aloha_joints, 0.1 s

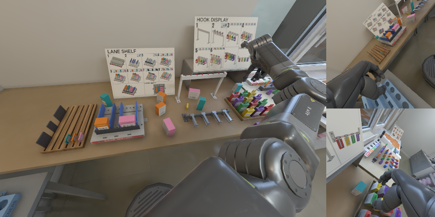R joints 121 92 -104 59 46 -94 76, 241 -832 155, 0 2 -100, -41 -91 -2, 51, tips 15 14 125, 24 79 125, 7 80 126, -10 40 66, -22 39 59. L joints 79 107 -58 119 122 -71 -31, 303 398 208, 0 0 -100, -70 71 0, 16, tips 14 -31 124, 24 -62 125, 6 -62 125, -10 -40 66, -22 -39 60. Torso joints 270. Base. Head -36 45. Camera 83 -49 510, 54 -41 -74, -58 -81 3
[1.376, 1.862, -1.019, 2.077, 2.122, -1.244, -0.547, 0.16, 0.014, -0.031, 0.124, 0.024, -0.062, 0.125, 0.006, -0.062, 0.125, -0.010, -0.040, 0.066, -0.022, -0.039, 0.060, 2.114, 1.605, -1.821, 1.023, 0.811, -1.635, 1.321, 0.53, 0.015, 0.014, 0.125, 0.024, 0.079, 0.125, 0.007, 0.080, 0.126, -0.010, 0.040, 0.066, -0.022, 0.039, 0.059, 0.270, 0.000, 0.000, 0.000, -0.624, 0.781]

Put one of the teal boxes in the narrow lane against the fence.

[1.376, 1.862, -1.018, 2.077, 2.122, -1.245, -0.547, 0.17, 0.015, -0.032, 0.124, 0.024, -0.062, 0.125, 0.006, -0.062, 0.125, -0.010, -0.040, 0.065, -0.021, -0.039, 0.060, 1.998, 1.464, -1.900, 0.796, 0.943, -1.475, 1.354, 0.54, 0.015, 0.013, 0.125, 0.023, 0.080, 0.125, 0.007, 0.080, 0.126, -0.010, 0.040, 0.065, -0.022, 0.039, 0.059, 0.270, 0.000, 0.000, 0.001, -0.624, 0.780]
